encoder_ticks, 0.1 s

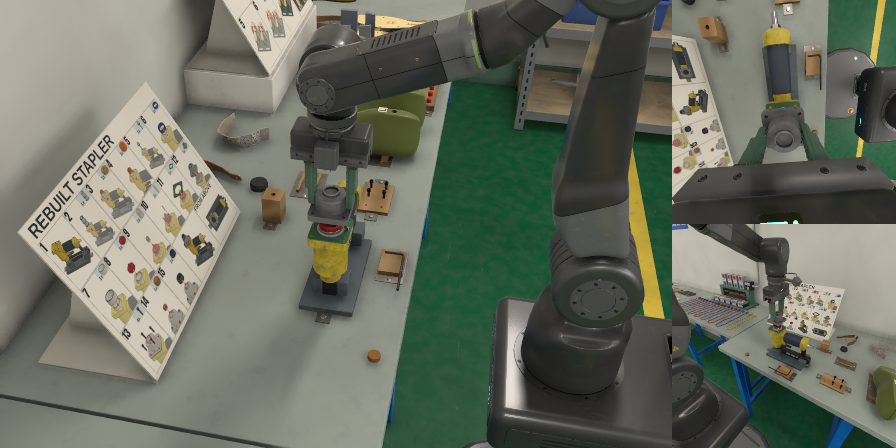R joints -1 15 96 0 68 91, 445 -59 1009, 0 0 -100, -100 1 0, 46. Torso joints 403. Base. Camera 261 821 1673, 15 -77 -62, -98 -20 1
2038,2224,3140,2047,2825,3086,46,403,0,0,2048

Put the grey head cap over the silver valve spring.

2038,2240,3159,2047,2790,3086,42,403,0,0,2048
